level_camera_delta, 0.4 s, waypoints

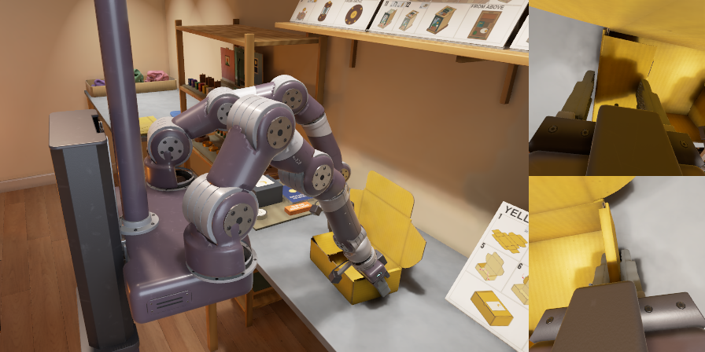R 329 730 919, 50 84 18, 40 -4 -92, 14. L 242 686 1098, 13 99 -1, 40 -6 -91, 60. Base. Camera 756, 1 40 92, 100 -2 0

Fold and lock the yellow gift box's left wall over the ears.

R501506500497501498493 L502510510511498491499 B500500500
